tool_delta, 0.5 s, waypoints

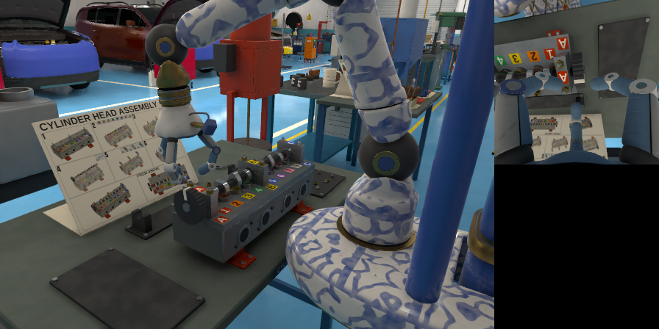R -114 293 671, 10 99 0, -95 10 -30, 46, tips 0 -31 133, 27 15 133, -27 15 133. Base. Camera 507, 1 37 93, 100 -2 0

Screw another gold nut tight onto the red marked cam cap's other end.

R509506529519490437501t500500500i500500500m500500500 B500500500
